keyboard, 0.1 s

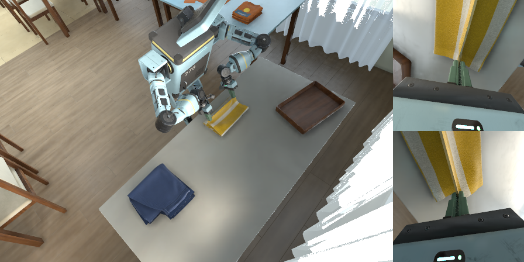R -60 1323 917, 30 92 -27, 67 -40 -62, 3. L 110 1325 1101, 29 92 -27, -67 40 63, 3. Base. Camera 1404, -9 84 53, 99 11 0

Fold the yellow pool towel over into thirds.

R> a4 f8 w5 k1 l1 L> a5 f8 w4 k1 l1
